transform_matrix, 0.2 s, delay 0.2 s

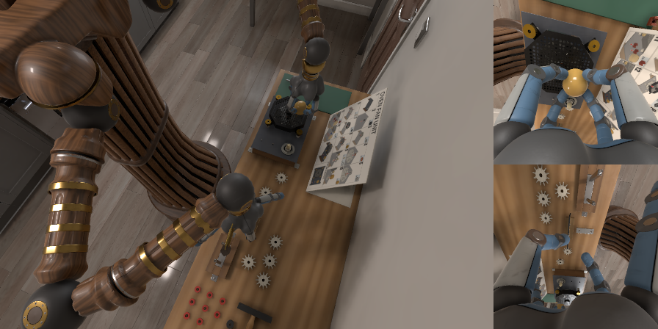R 494 -381 1136, 0 0 -100, -67 75 0, 40, tips 0 -30 179, 144 0 159, 0 30 179, -146 0 157. L 628 155 1052, 0 0 -100, 68 73 0, 44, tips 0 31 179, 33 0 178, 0 -33 178, -31 0 178. Base. Camera 563 -538 1938, -10 39 -91, 98 22 -2
right matrix: -0.746 -0.666 -0.001 0.494 -0.666 0.746 0.002 -0.381 0.000 0.002 -1.000 1.136; gripper: 0.040; thumb: 0.000 -0.030 0.179; index: 0.144 0.000 0.159; middle: 0.000 0.030 0.179; ring: -0.146 0.000 0.157
left matrix: -0.735 0.678 0.001 0.628 0.678 0.735 0.001 0.155 0.000 0.001 -1.000 1.052; gripper: 0.044; thumb: 0.000 0.031 0.179; index: 0.033 0.000 0.178; middle: 0.000 -0.033 0.178; ring: -0.031 0.000 0.178
base: 0.000 0.000 0.000

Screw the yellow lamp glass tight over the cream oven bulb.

right matrix: -0.746 -0.666 -0.001 0.494 -0.666 0.746 0.002 -0.381 -0.001 0.002 -1.000 1.136; index: 0.147 0.000 0.157
left matrix: -0.871 0.492 0.006 0.617 0.492 0.871 -0.001 0.045 -0.006 0.002 -1.000 1.064; gripper: 0.029; thumb: 0.000 0.015 0.171; index: 0.012 0.000 0.168; middle: 0.000 -0.010 0.168; ring: -0.010 0.000 0.168
